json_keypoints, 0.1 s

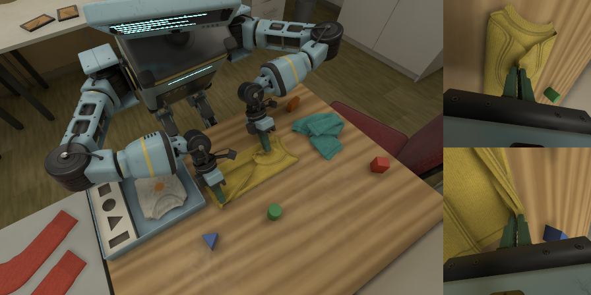R 566 -115 776, 55 0 -84, 84 -2 55, 4. L 493 123 784, 54 1 -84, 84 -1 54, 5. Base. Camera 813 -212 1456, -51 24 -83, 52 85 -6
{"right": {"points": [499.9, -114.8, 876.7, 555.3, -114.6, 769.5, 575.8, -115.1, 782.9]}, "left": {"points": [427.2, 122.2, 884.9, 502.8, 122.9, 791.0, 482.2, 123.1, 777.6]}, "base": [0.0, 0.0, 0.000]}

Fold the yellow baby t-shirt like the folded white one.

{"right": {"points": [501.6, -114.0, 877.5, 556.6, -113.7, 770.1, 578.2, -114.2, 784.2]}, "left": {"points": [429.6, 122.3, 886.1, 505.9, 122.9, 792.6, 484.1, 123.1, 778.4]}, "base": [-0.1, 0.2, 0.000]}
